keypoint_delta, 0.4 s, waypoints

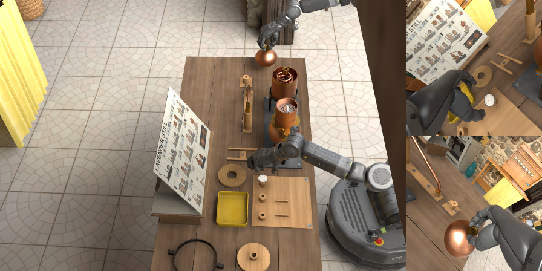R 229 1501 1875, -9 100 -2, -98 -9 -18, 17, tips 16 31 124, 24 63 125, 6 62 125, -10 41 57, -22 41 52. L 151 1511 1147, -2 100 0, 94 2 -34, 66, tips 15 -6 124, 24 -87 125, 6 -87 125, -10 -40 66, -21 -39 59. Base. Camera 1636, -4 75 66, 100 5 0

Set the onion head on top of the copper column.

R503410448485498498514500503t503526490i497486495m499486494r500501499l500501499 L500500499496501502505501500t500500500i500501500m500500500r500499500l499500500 B500500500
